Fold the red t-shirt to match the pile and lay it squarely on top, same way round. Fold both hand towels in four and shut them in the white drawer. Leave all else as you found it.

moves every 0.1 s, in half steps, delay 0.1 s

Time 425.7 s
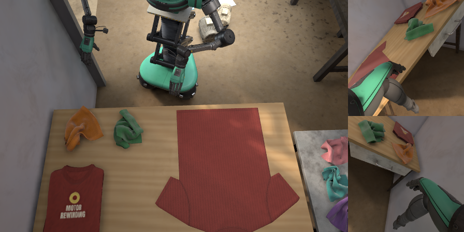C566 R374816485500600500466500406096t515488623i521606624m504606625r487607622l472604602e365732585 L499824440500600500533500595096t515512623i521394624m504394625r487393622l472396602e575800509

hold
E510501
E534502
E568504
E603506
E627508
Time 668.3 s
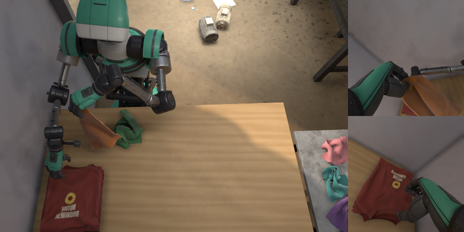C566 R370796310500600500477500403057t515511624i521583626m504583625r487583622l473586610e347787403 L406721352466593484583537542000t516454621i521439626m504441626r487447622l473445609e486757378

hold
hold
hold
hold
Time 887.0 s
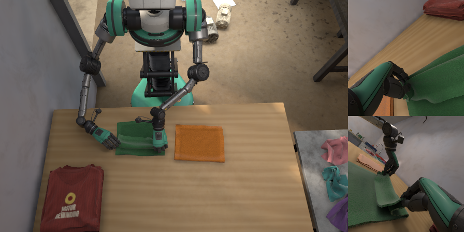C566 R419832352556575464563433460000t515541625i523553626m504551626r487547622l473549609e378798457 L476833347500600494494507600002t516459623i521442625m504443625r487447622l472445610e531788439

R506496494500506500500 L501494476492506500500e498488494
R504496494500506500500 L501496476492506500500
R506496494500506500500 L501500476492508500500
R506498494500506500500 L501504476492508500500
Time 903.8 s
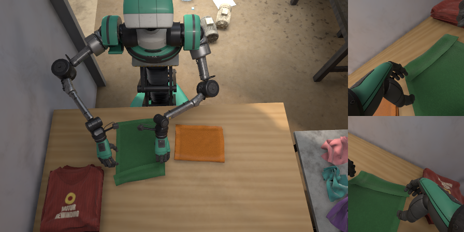C566 R423821331525597496507494400058t515510625i521583625m504584625r487584622l472587609e360766426 L479828338493600498490502599058t514490624i521417625m504417625r487416621l472414609e545795418

R512546520505494526500 L502518520504496504500
R510546514504494520500 L500522514
R506552512504496512500 L500530508
R504550508 L500534506
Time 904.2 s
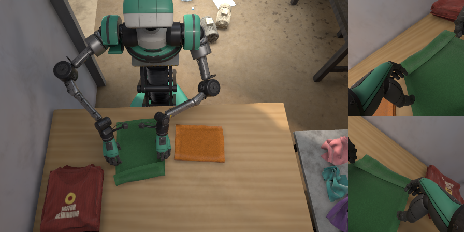C566 R425832335509600501512500401060t515510625i521584625m504584625r487585622l472587609e364767423 L479833342491600499488500599059t514490624i521416625m504416625r487415621l472413609e546797421

R502544506 L502534504
R502532504 L500528502
R500516502 L500516502
R500506500
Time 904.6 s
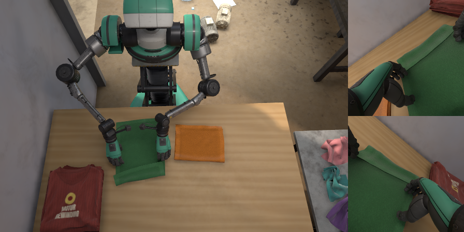C566 R425838336508600501512500401060t515510625i521584625m504584625r487585622l472587609e364769423 L479838342491600499488500599059t514490624i521416625m504416625r487415621l472413609e546799422

hold
hold
hold
R500502500 L500504500
R500506500 L500508500
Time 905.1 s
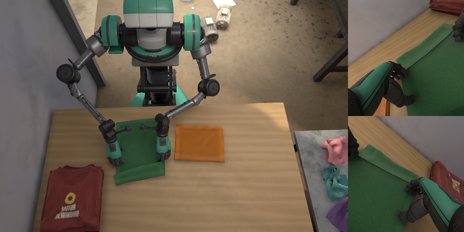C566 R425839336508600501512500401060t515510625i521584625m504584625r487585622l472587609e364770423 L479839342491600499488500599059t514490624i521416625m504416625r487415621l472413609e546799422

R500510500500502500500 L500510500
R500508500 L500508500
R500504500 L500506500
hold
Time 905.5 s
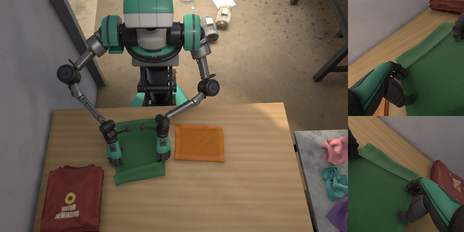C566 R425840336508600501512500401060t515510625i521584625m504584625r487585622l472587609e365770423 L479840342491600499488500599059t514490624i521416625m504417625r487415621l472413609e546800423

Lt501501500m500499501
Lm500498501
hold
R500502500 L500504500
R500504500 Lt500500501
R500506500 L500506500
R502508500 Lm500497501
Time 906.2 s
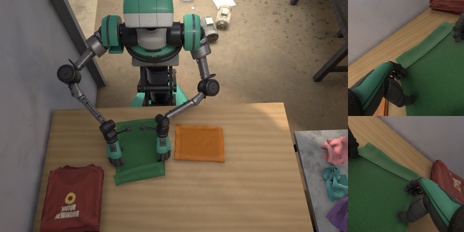C566 R425841336508600501512500401060t515510625i521584625m504584625r487585622l472587609e365771423 L479840342491600499488500599059t515491625i521416625m504417625r487415621l472413609e546800423

R502508500
Lt501501500
Rm501501500 Lm500497501
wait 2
Rt500503500i500498500m500499501r500495500l500495500 Li500501500m500499500r500503500l500503500
R500508500t501510499i500495500m500497500r500494500l500494500 Lt500494499i500504500m500502500r500506500l500506500
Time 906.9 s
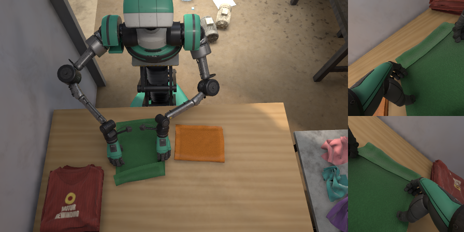C566 R425841336508600501511500401060t515509625i521584625m504584625r487584622l472585609e365771423 L479840342491600499488500599059t515491625i521416625m504416625r487416621l472414609e546800423

Rt501516499i499491500m500496500l500495500 Lt501487499i499508500m500504500r500506500
Rt501517498i499491499m500494499r500496500l500497500 Lt501482498i499510500m500506500r500504500l500504500
Rt500513498i500492499m500493500r500495500l500495500 L500508502t501485498i500510499m500508499r500505500l500505500
Rt500505499m500494500r500493500l500493500 Lt500493499m500508500r500507500l500507500
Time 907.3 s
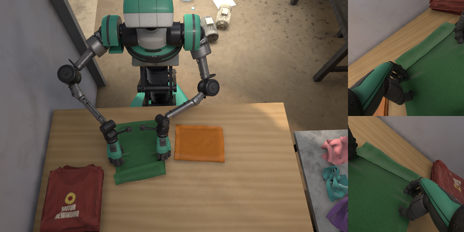C566 R425841336508600500512499401033t516527623i521573624m504578624r487576622l472577609e365771423 L479840342491600498488501599033t516473623i521427625m504423624r487424621l472423609e546800423

Rt500500501i500498500r500496500l500496500 L500506502t500499500m500505500r500505500l500505500
Rt500494502i500502501m500499501r500501500l500501500 Lt499505501i500498501m500500501r500500501l500499500
Rt499490502i500505501m500502501r500505500l500505500 Lt499510501i500494501m500497501r500495500l500494500
Rt499489501i500506501r500506500l500506500 Lt499511501i500493501m500496501r500494500l500494500
